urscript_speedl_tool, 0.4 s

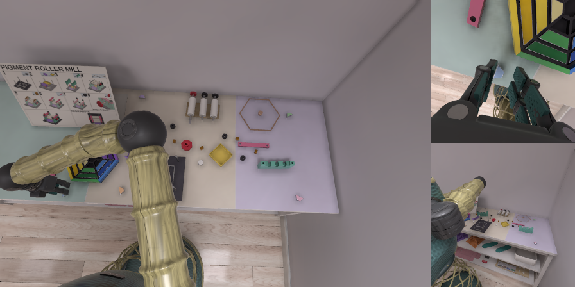R -588 937 145, 0 100 1, 100 0 1, 32. Base. Camera 1000, 5 93 35, 100 -5 0

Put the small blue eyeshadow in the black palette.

speedl(in_tool([-0.025, -0.009, 0.035, 0.01, 0.00, 0.16]), a=5)
rq_move(182)
set_base([0.000, 0.000, 0.000])
